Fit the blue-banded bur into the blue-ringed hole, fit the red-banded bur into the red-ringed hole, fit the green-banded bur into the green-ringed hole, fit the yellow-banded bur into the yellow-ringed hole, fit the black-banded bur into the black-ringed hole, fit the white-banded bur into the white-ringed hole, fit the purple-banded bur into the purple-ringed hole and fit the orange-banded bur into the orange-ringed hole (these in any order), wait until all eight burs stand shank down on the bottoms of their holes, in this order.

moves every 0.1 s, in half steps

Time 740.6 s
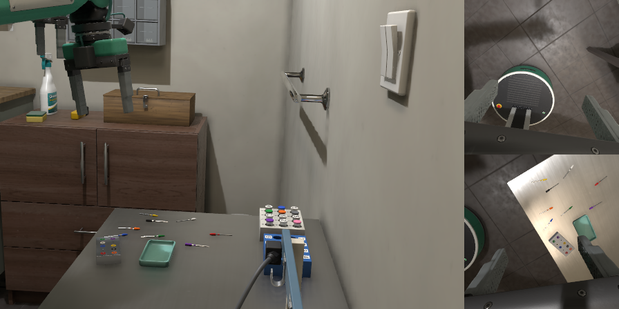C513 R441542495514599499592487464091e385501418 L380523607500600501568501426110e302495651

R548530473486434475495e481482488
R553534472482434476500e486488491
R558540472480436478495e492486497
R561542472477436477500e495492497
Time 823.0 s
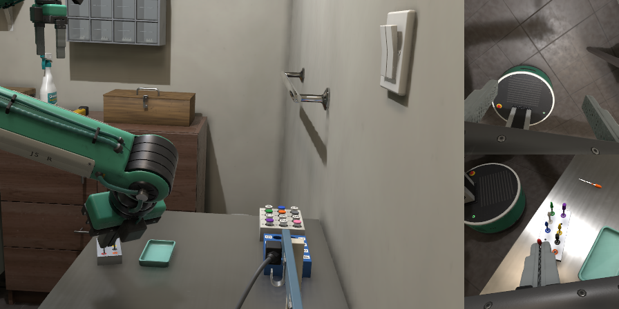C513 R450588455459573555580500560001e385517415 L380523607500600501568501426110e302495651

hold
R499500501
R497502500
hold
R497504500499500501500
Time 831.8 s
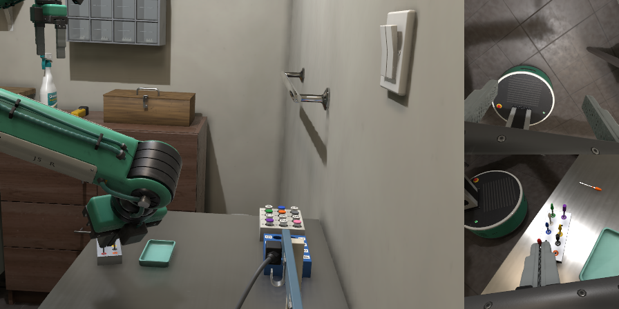C513 R450588455457570557580500560001e386517416 L380523607500600501568501426110e302495651

R497500500
R497500500
hold
R499500501
R496502501
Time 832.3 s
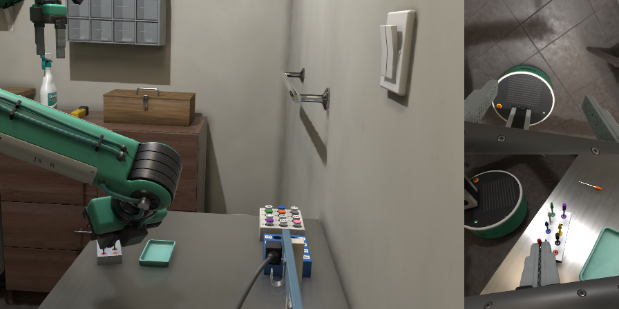C513 R450589455457569557580500560001e386517417 L380523607500600501568501426110e302495651

R496504501
hold
hold
R499500501
R499496501
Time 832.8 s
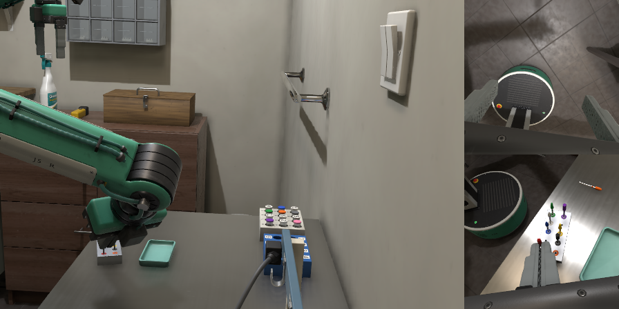C513 R450589455456569558580500560001e387517417 L380523607500600501568501426110e302495651

R497494500
R497494500
hold
hold
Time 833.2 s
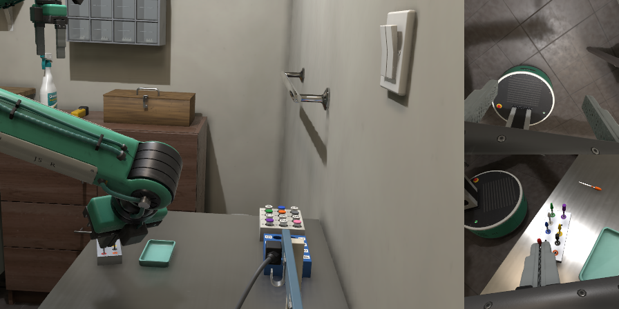C513 R450588455457570557580500560001e386517417 L380523607500600501568501426110e302495651

R497500500
hold
R497500500
R497500500
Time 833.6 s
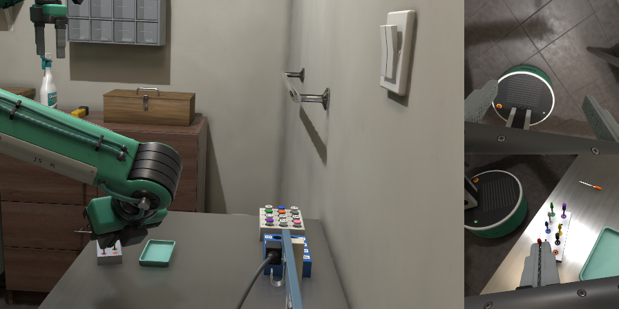C513 R450589455457569557580500560001e386517417 L380523607500600501568501426110e302495651

R497502500
R497504500
hold
hold
R497500500
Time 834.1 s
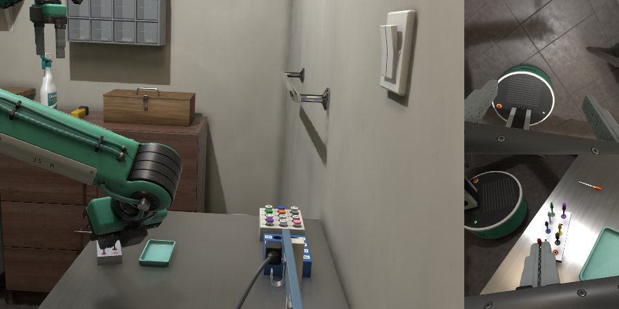C513 R450589455457569558580500560001e387517417 L380523607500600501568501426110e302495651

R496496501
R497494503
hold
hold
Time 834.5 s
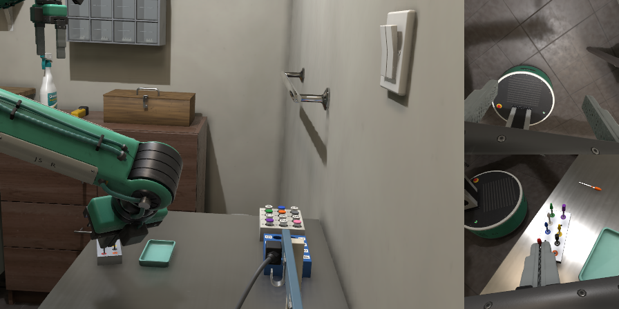C513 R450588455456569557580500560001e386517417 L380523607500600501568501426110e302495651

hold
R497498500
R497500500
R497500500
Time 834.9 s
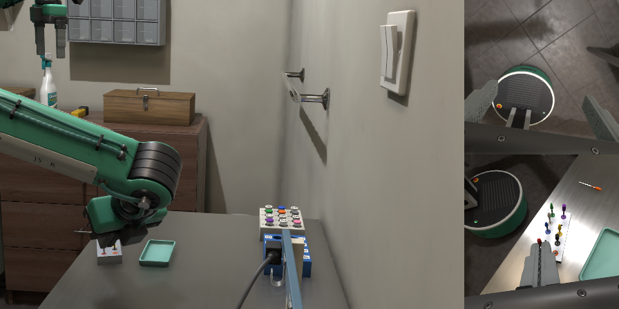C513 R450588455457570557580500560001e386517417 L380523607500600501568501426110e302495651

R497500500
R497502500
R497502500
hold
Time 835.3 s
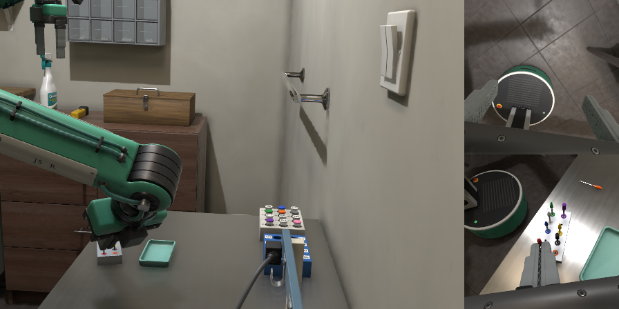C513 R450589455457569557580500560001e387517417 L380523607500600501568501426110e302495651

hold
hold
R497502500
R497506500
R497506500
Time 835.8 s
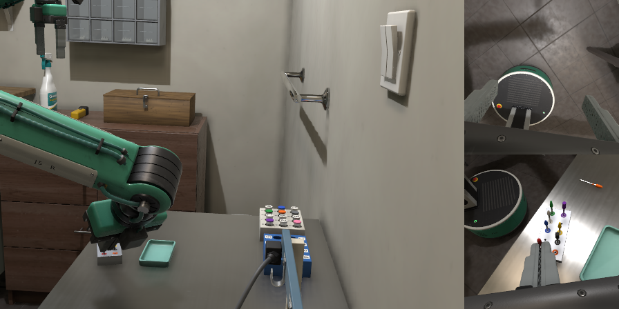C513 R450590455457569557580500560001e387518417 L380523607500600501568501426110e302495651

R497506500
R497508500
R497508500
R496508501
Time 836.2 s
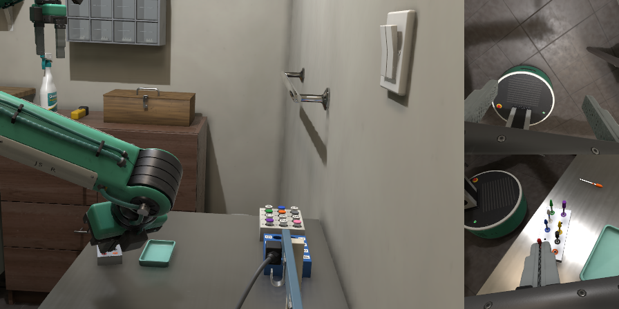C513 R450590455457569558580500560001e387518418 L380523607500600501568501426110e302495651

R496506501499500499514
R497500500499500499508
hold
R502486493500500500500
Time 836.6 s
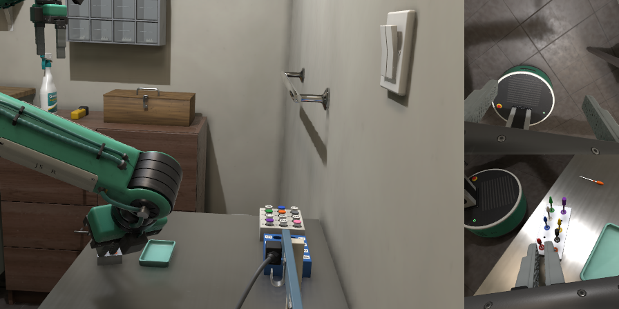C513 R450592455457570557580500560008e387518417 L380523607500600501568501426110e302495651

R508476488499500501500
R512466489494506505500
R512462495488512513500
R507466505473524527500
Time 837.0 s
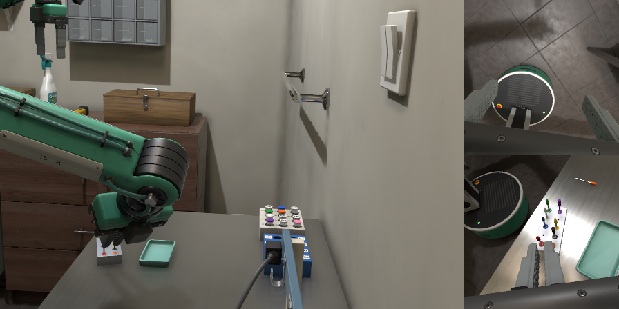C513 R452586453456570556582507557008e388518418 L380523607500600501568501426110e302495651

R502472514459536539500
R499478523453542544500
R498482528454542541505
R498488534452540537500
